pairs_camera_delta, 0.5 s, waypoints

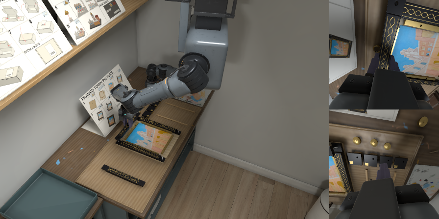R -86 -98 1978, -2 74 68, 14 -67 73, 0. L -232 93 1811, -2 74 68, 90 30 -31, 29. Base. Camera 1370, 2 -74 -68

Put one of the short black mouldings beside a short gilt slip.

R: position x=+0 y=+0 z=+0 | L: position x=+0 y=+7 z=+6 grip=-29 | base forward=+0 left=+0 turn_left=+0.0
